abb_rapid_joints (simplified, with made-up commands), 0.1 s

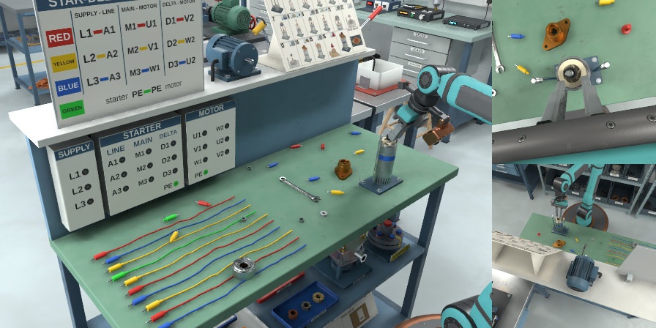R joints 15 -26 115 8 67 160, 477 -79 186, 42 3 -91, 6 -100 0, 23. Base. Camera -304 1097 811, 70 -53 -48, -60 -80 2
MoveAbsJ [14.8,-25.5,114.7,8.3,67.4,160.1], v10, fine, tool0;
g_MoveTo 22.7;
Set_base [0.0,0.0,0.0];

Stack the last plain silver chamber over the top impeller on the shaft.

MoveAbsJ [14.9,-29.7,116.0,9.0,70.5,158.5], v300, fine, tool0;
g_MoveTo 22.1;
